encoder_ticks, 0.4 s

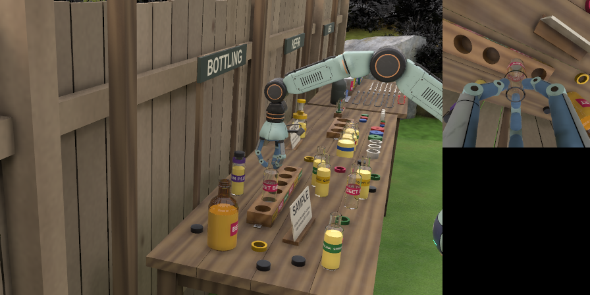R joints 0 46 64 0 65 -82, 631 5 174, 0 0 -100, 13 99 0, 24, tips 0 -21 145, 17 9 145, -17 9 145. Torso joints 307. Base. Camera 266 1652 743, 30 -91 -30, -94 -33 4
2043,2571,2776,2047,2784,1115,24,0,-21,145,17,9,145,-17,9,145,307,0,0,2048

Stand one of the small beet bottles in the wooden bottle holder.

2043,2579,2781,2047,2770,1115,10,0,-1,135,-3,-8,131,3,-6,132,307,0,0,2048
